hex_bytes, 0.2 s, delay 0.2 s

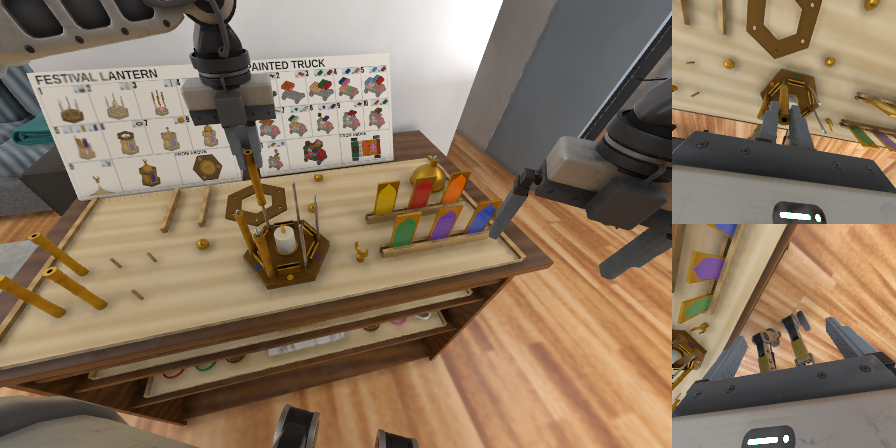R 265 235 189, 0 100 0, 87 0 -50, 110. L -145 221 364, 0 100 0, 98 0 22, 16. Base. Head 12 46. Camera 428, 0 72 70, 100 0 0

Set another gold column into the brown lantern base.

8008008008008008000007F97FE96B800800800E97800800800800800
